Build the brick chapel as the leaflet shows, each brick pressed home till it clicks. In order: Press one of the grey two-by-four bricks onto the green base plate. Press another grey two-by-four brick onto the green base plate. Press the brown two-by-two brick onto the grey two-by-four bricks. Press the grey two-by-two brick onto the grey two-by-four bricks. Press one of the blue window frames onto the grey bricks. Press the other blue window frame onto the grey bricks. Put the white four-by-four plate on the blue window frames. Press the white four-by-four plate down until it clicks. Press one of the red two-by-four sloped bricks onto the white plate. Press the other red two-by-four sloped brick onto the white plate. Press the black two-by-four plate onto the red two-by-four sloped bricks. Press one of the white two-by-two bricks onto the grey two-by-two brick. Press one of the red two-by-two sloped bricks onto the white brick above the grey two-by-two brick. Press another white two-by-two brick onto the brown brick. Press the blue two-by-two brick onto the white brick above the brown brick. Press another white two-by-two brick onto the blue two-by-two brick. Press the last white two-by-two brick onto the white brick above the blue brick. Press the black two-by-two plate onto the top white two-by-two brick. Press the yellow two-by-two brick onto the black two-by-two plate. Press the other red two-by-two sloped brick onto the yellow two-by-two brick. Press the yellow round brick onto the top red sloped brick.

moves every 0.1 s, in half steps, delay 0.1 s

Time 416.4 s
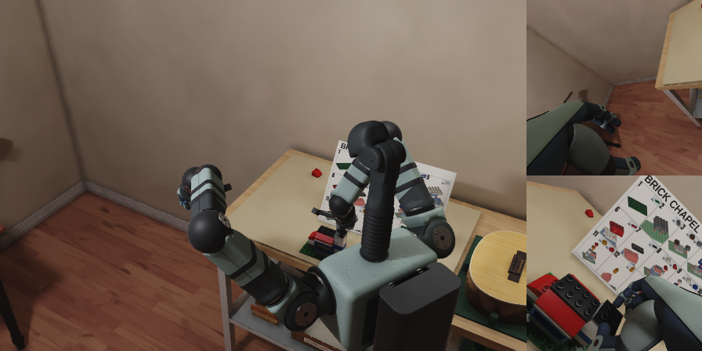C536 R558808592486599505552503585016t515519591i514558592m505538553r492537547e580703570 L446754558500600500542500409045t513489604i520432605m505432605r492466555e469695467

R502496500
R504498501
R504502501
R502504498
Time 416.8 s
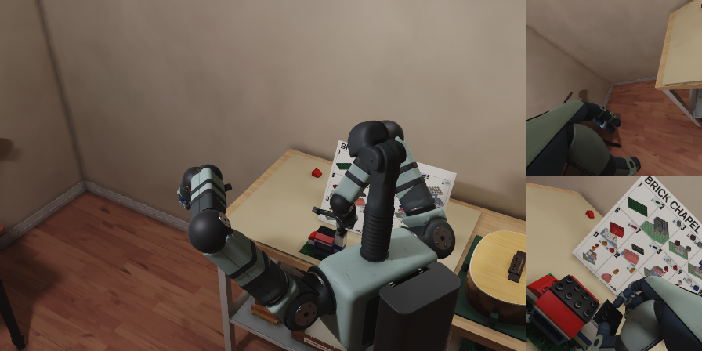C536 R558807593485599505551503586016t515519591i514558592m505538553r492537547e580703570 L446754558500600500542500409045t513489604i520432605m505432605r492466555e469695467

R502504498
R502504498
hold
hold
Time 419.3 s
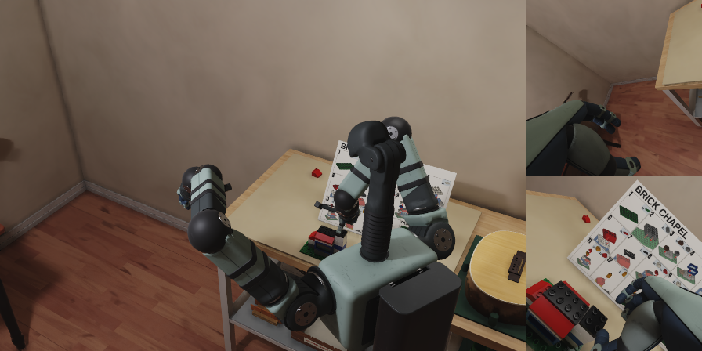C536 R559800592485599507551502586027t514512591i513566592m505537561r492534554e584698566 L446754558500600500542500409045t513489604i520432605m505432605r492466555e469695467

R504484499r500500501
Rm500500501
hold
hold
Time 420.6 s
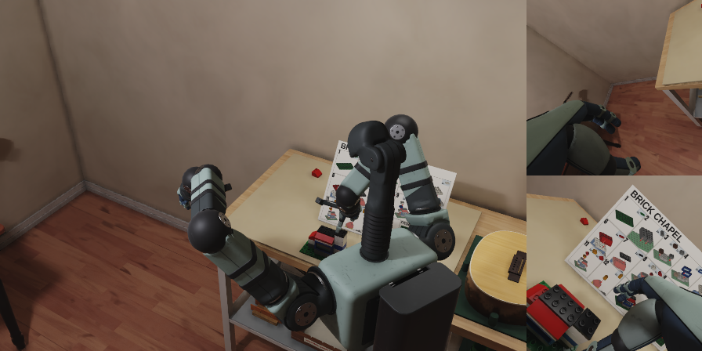C536 R560797592485599507551502586080t514490604i519589604m505585605r492534556e588695564 L446754558500600500542500409045t513489604i520432605m505432605r492466555e469695467

Rm500503500
hold
B500500494
B500500479
B500500461
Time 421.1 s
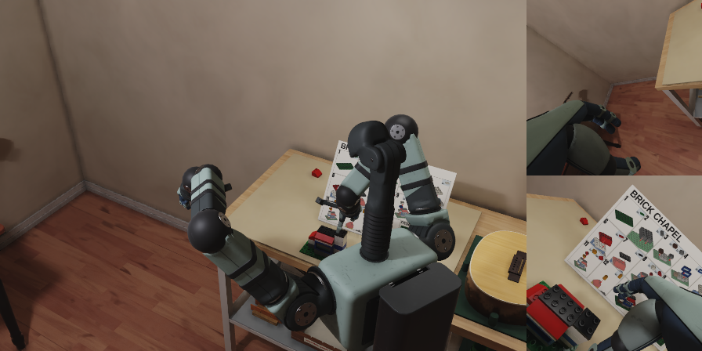C536 R561797592485599507552502585080t513489603i520589604m505589605r492534556e590695564 L447754560500600500541500409045t513489604i520432605m505432605r492466555e469695470

B500500449
B500500447
B500500452
B500500466
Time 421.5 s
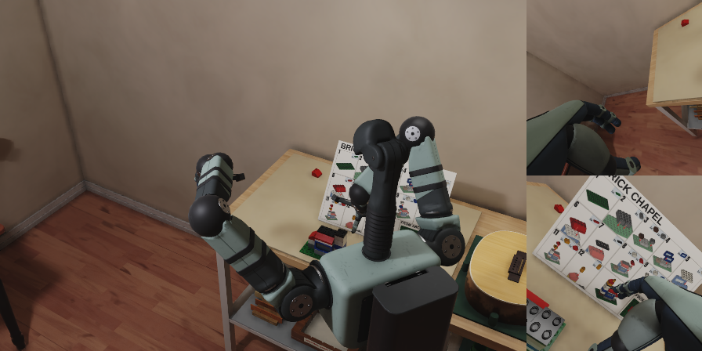C536 R578797592486599509564502576080t513489603i520589604m505589605r492534556e602695559 L461754578500600500527500404045t513489604i520432605m505432605r492466555e468695485

B500500485
hold
hold
hold
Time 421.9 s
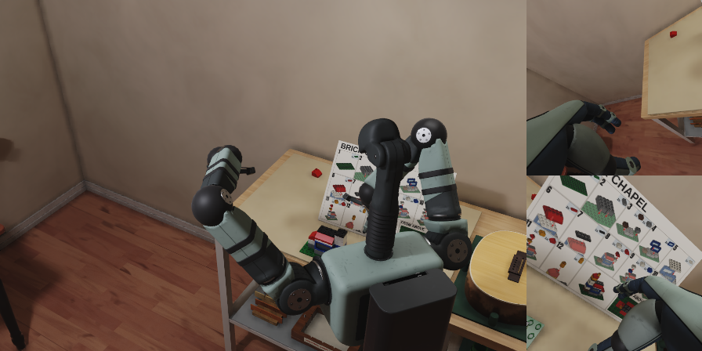C536 R583797591487599509568502574080t513489603i520589604m505589605r492534556e604695558 L465754582500600500522500403045t513489604i520432605m505432605r492466555e468695488

hold
hold
R508478511498494498500t500509502i500497501m500497500
R514454526499486496500t500512501i500493501m500493500
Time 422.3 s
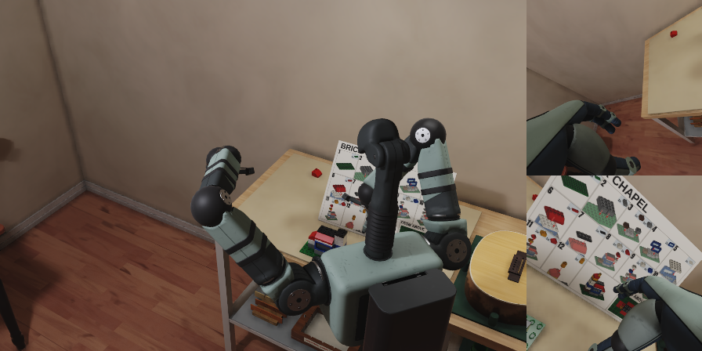C536 R583797591487599509567502574080t513490603i519589604m505589605r492534556e606694558 L465754582500600500522500403045t513489604i520432605m505432605r492466555e468695488

R522432540497478493500t500514501i500490501m500490500
R529416549495474491500t500512500i500490500m500489500
R532410553496472489500t500505500i501490500m500489500
R534412554498470490500t500505500i501491500m500490500
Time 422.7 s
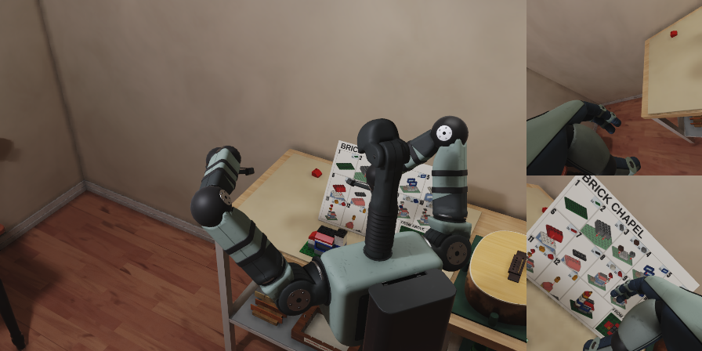C536 R588781601491600505554501584059t513505604i519577606m505578605r492534556e622690550 L465754582500600500522500403045t513489604i520432605m505432605r492466555e468695488

R540418555498468490500i500496500m500495500
R551424554496468489500t500501500i500501500m500499500e563508485
R565434552497466491500t500508500i499498500m500497500r500500499e577524499
R577444552499466494500t500501500i500499500m500498500r499500500e590540505
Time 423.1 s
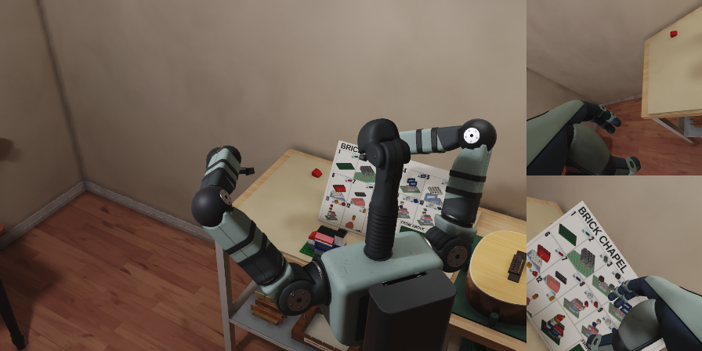C536 R597763614498600501532500595051t513508604i520572606m505571605r492534555e638691546 L465754582500600500522500403045t513489604i520432605m505432605r492466555e468695488

R588458550499466496500t500503500m500498500r499500500e590550503
R594470544500464498500t500498500i500499500r500500501e585556501
R597480539500466498500r501500500e579560502
R600486537500468498500e566562506
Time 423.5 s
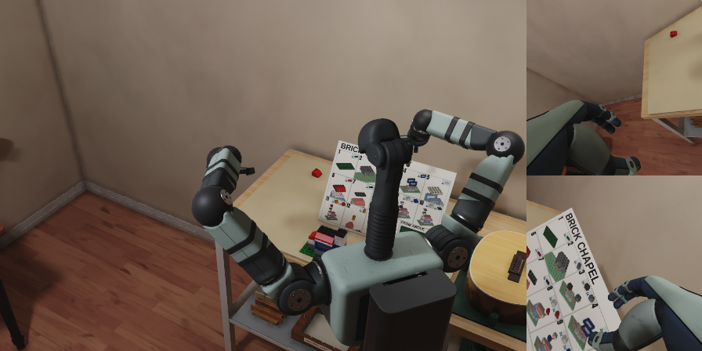C536 R617754625499600500506500600046t513511605i520570606m505569605r491534556e658704547 L465754582500600500522500403045t513489604i520432605m505432605r492466555e468695488

R600488537500468500500e550552505
R600488537500466498500e531540509
R600490535500466498500e516530515
R598498533500466498500e499518520
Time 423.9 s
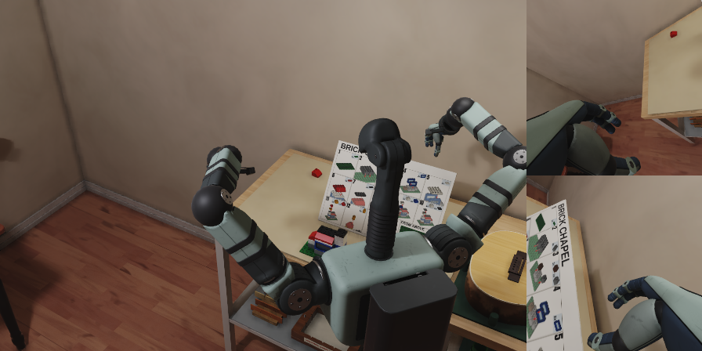C536 R639752634499600499481500598046t513510605i520570606m505569605r492534555e666713548 L465754582500600500522500403045t513489604i520432605m505432605r492466555e468695488

R595514530502466498500
R591534524502468498500
R581558514500472500500
R572576507500474500500
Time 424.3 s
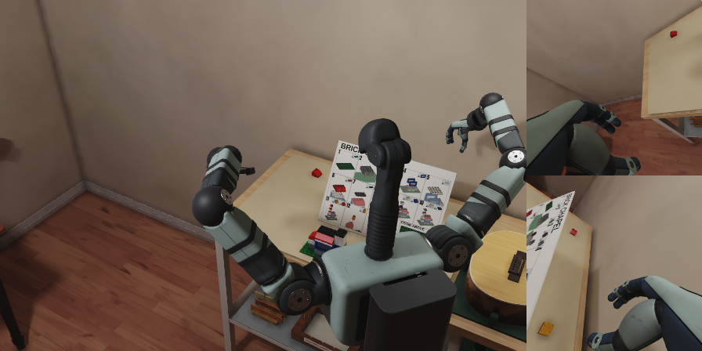C536 R660757640500600500457500590046t513510605i520570606m505569605r492534555e664718554 L465754582500600500522500403045t513489604i520432605m505432605r492466555e468695488

R563586501502476498500
R553590498502476498500
R543596498500476500500
R532598501500478500500
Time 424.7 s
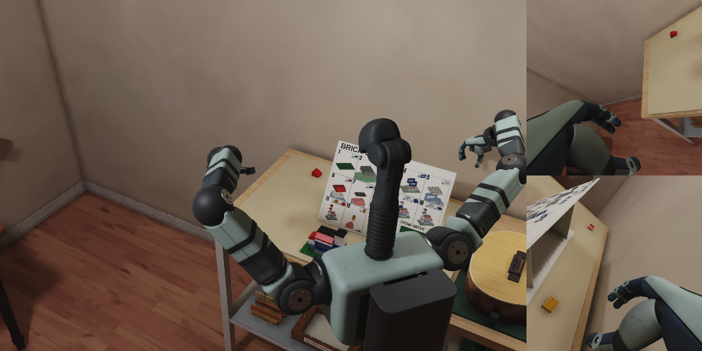C536 R672774641500600500443500582046t513510605i520570606m505569605r492534555e666725558 L465754582500600500522500403045t513489604i520432605m505432605r492466555e468695488

R511594506502484500500
R489590506504490503500
R468580509506496503500
R454570511507500505500
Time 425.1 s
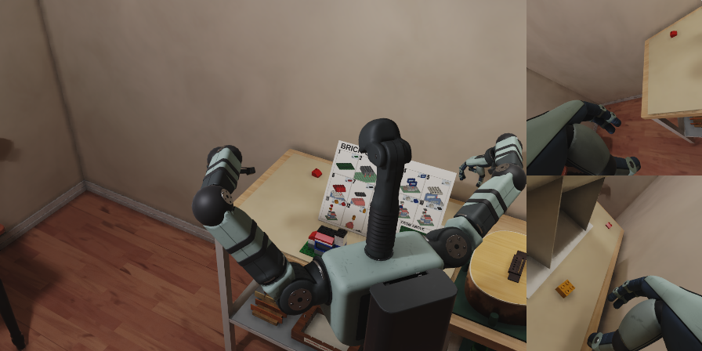C536 R674799643498600501432498573047t513510605i520570606m505569605r492534555e668738562 L465754582500600500522500403045t513489604i520432605m505432605r492466555e468695488

R446564512507500505500
R444560512505500505500
R452548511506502503500
R467534505504502503500
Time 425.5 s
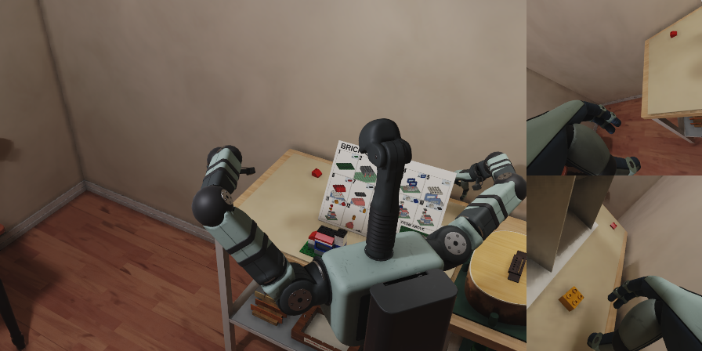C536 R664811646495600504432493573047t513510605i520570606m505569605r492534555e669743562 L465754582500600500522500403045t513489604i520432605m505432605r492466555e468695488

R484514502
R494502499
hold
R499496496
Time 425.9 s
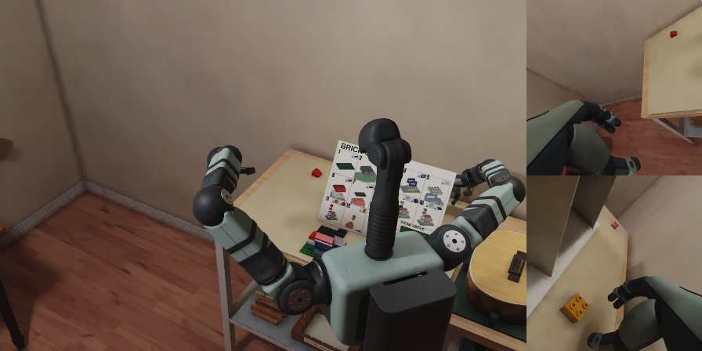C536 R660816648494600506433492574047t513510605i520570606m505569605r492534555e669745563 L465754582500600500522500403045t513489604i520432605m505432605r492466555e468695488

hold
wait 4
R497498495
hold
hold
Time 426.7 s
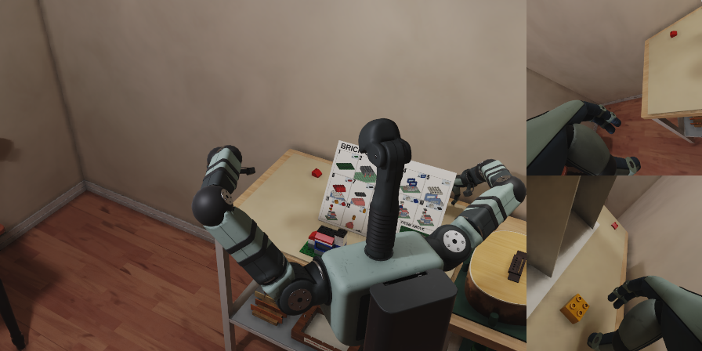C536 R659816647494600506433492574047t513510605i520570606m505569605r492534555e670745562 L465754582500600500522500403045t513489604i520432605m505432605r492466555e468695488

R498496498
hold
R494502497
R484512496
R475522494500498498500
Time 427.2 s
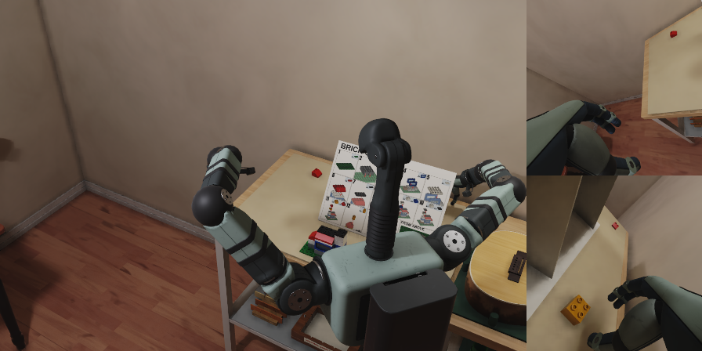C536 R658818647494600506433492574047t513510605i520570606m505569605r492534555e670746562 L465754582500600500522500403045t513489604i520432605m505432605r492466555e468695488

R467530493498498498500
R469534493498498498500
R479536495
R488532496
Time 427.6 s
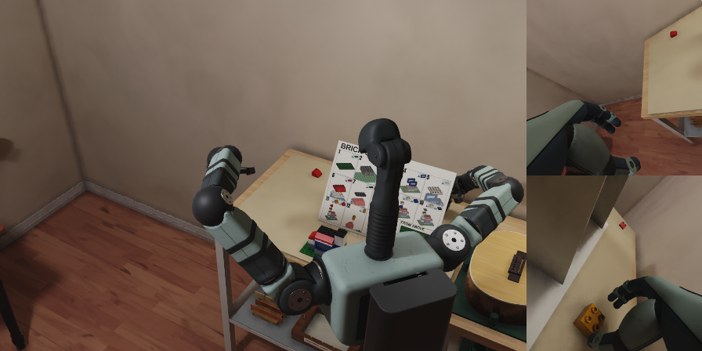C536 R652825646496600505432494573047t513510605i520570606m505569605r492534555e668748564 L465754582500600500522500403045t513489604i520432605m505432605r492466555e468695488

R496522497
R499512496
hold
R498498498
